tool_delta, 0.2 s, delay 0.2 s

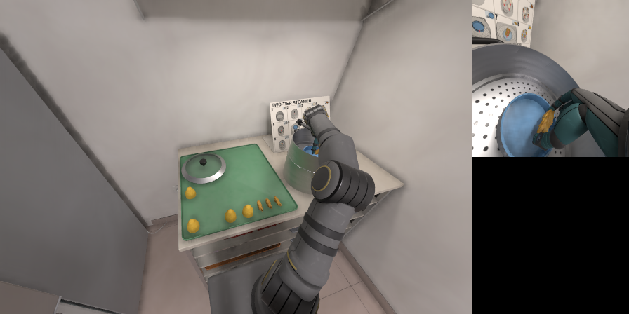R 374 437 558, 0 100 0, 95 0 31, 28, tips 12 11 105, 13 67 105, 6 37 56. Base. Camera 618, 0 65 76, 100 0 0

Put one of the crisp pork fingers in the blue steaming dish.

R501498524500500499485t500506500i500495499m500500501 B500500500
